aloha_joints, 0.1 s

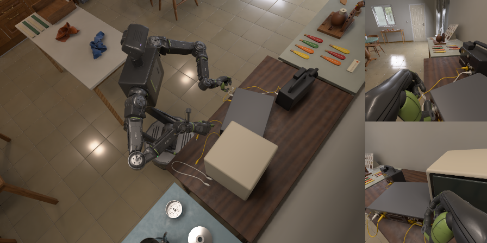R joints 38 75 -56 134 32 -40 106, 431 -182 220, 19 68 -71, 96 -28 0, 0, tips 17 42 103, 19 52 106, 7 45 62, -10 43 55, -22 42 50. L joints 62 25 -85 104 11 -112 150, 536 133 161, 59 -5 -81, -29 -95 -15, 11, tips 17 -29 107, 17 -65 108, 7 -43 74, -10 -41 66, -21 -39 59. Torso joints 468. Base. Camera 567 -857 1501, -20 45 -87, 98 17 -14
[1.075, 0.435, -1.475, 1.815, 0.186, -1.955, 2.615, 0.11, 0.017, -0.029, 0.107, 0.017, -0.065, 0.108, 0.007, -0.043, 0.074, -0.010, -0.041, 0.066, -0.021, -0.039, 0.059, 0.668, 1.314, -0.983, 2.335, 0.565, -0.705, 1.848, 0.00, 0.017, 0.042, 0.103, 0.019, 0.052, 0.106, 0.007, 0.045, 0.062, -0.010, 0.043, 0.055, -0.022, 0.042, 0.050, 0.468, 0.000, 0.000, 0.000]

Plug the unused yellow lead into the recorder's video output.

[1.076, 0.430, -1.476, 1.811, 0.187, -1.956, 2.614, 0.12, 0.017, -0.028, 0.106, 0.017, -0.066, 0.107, 0.007, -0.044, 0.073, -0.010, -0.041, 0.066, -0.021, -0.039, 0.059, 0.666, 1.317, -0.984, 2.332, 0.568, -0.698, 1.847, 0.01, 0.018, 0.040, 0.103, 0.020, 0.054, 0.106, 0.007, 0.046, 0.059, -0.010, 0.044, 0.054, -0.022, 0.043, 0.048, 0.468, 0.022, 0.036, -0.100]
